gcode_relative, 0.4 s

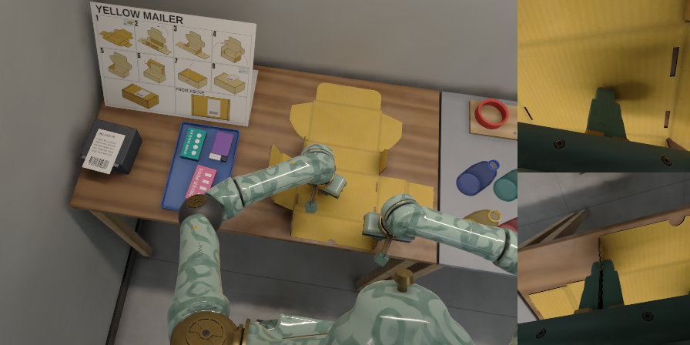R 396 -97 56, 4 0 -100, 2 100 0, 2. L 509 42 16, 7 -23 -97, 39 90 -18, 0. Base. Camera 87 168 1179, 36 5 -93, 15 -99 1

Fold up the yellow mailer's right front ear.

T1 G91 G1 X14.1 Y-0.5 Z9.1 A-0.2 B0.0 C-0.1 S2.9
T2 G91 G1 X-0.5 Y0.5 Z-3.2
